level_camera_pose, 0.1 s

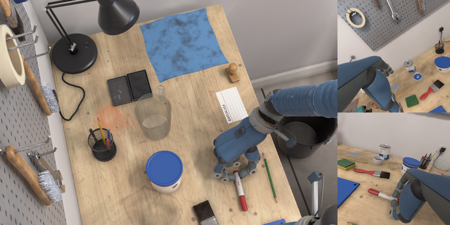R 145 1708 589, 6 94 -33, -98 0 -18, 0, tips 29 55 175, 33 90 178, 11 70 103, -18 67 91. L 144 1330 254, 0 100 0, 97 0 25, 154, tips 26 17 196, 37 -167 199, 7 -168 200, -22 -169 194. Camera 1713, -4 90 44, 100 4 0
R536927397506594467402500482000t500500500i500500500m500500500r500500500 L536833313500600500597500525154t500500500i500500500m500500500r500500500

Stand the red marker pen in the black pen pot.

R532919398505596472403498475000t502505498i501495498m500502498r500501499
